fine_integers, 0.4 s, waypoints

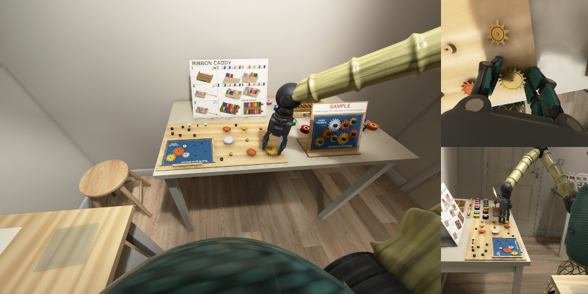R 560 -332 832, 0 0 -100, -61 -80 0, 55. Camera 130 -16 1300, 70 -13 -70, -19 -98 0
55966,-33197,83198,29726,-10033,-37,5460

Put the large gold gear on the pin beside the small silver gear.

55956,-33138,84463,29718,-10028,-25,4582
